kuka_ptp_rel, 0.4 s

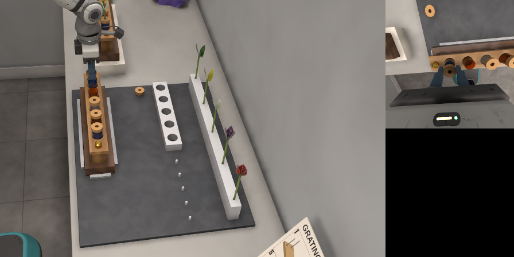R joints -28 28 108 0 44 28, 505 238 164, 0 0 -100, 0 -100 0, 30. Torso joints 562. Base. Camera 481 -999 1154, 21 68 -70, 98 -20 9

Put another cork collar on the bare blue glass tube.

PTP_REL {A1 0.02, A2 1.41, A3 0.43, A4 0.00, A5 -1.85, A6 -0.02}
GRIP(0.0)
